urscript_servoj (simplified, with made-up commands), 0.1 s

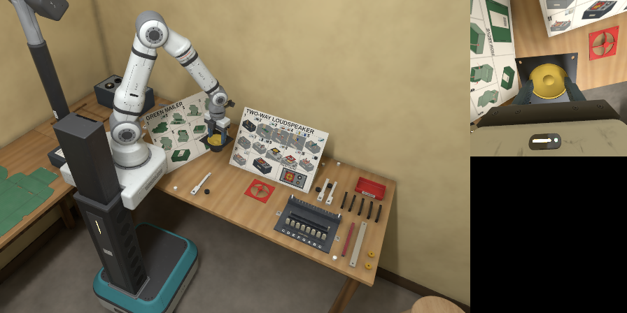R joints 48 16 132 0 33 -33, 313 -278 1028, -1 0 -100, -24 -97 0, 63. Torso joints 599. Base. Camera -755 -782 2012, 68 26 -68, 40 -92 5
servoj([0.8310, 0.2782, 2.2979, -0.0077, 0.5687, -0.5780])
rq_move(108)
set_torso([0.599])
set_base([0.000, 0.000, 0.0000])

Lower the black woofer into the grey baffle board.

servoj([0.7096, 0.1752, 2.3260, 0.0017, 0.6468, -0.4743])
rq_move(96)
set_base([0.000, 0.000, 0.0001])
